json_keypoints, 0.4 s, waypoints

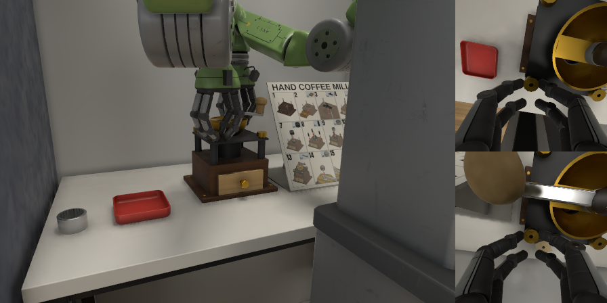R 532 -74 161, 0 0 -100, -15 99 0, 21, tips 18 -18 147, 18 19 147, -18 14 146, -18 -14 145. L 375 46 161, 0 0 -100, 15 -99 0, 20, tips 19 18 147, 18 -18 147, -18 -15 146, -18 15 146. Base. Camera -238 289 287, 89 -39 -25, -40 -92 0
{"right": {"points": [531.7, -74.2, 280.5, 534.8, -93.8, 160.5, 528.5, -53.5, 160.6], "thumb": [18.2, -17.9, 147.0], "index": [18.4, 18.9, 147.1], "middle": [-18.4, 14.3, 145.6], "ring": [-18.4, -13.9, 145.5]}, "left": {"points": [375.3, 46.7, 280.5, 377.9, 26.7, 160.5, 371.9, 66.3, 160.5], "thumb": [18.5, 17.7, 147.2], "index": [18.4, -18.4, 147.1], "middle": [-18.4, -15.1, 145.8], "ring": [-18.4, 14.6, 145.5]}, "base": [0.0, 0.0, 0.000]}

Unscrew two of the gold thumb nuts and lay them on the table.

{"right": {"points": [529.4, -74.7, 307.9, 532.4, -86.2, 187.9, 525.8, -62.0, 188.0], "thumb": [18.2, -11.9, 144.6], "index": [18.4, 10.6, 144.4], "middle": [-18.4, 10.1, 143.9], "ring": [-18.4, -9.7, 143.8]}, "left": {"points": [378.7, 53.9, 294.2, 382.6, 42.3, 174.2, 375.5, 65.2, 174.2], "thumb": [18.5, 13.6, 146.1], "index": [19.4, -13.4, 146.1], "middle": [-18.4, -14.1, 145.9], "ring": [-18.4, 14.2, 145.5]}, "base": [-0.1, -0.1, 0.000]}
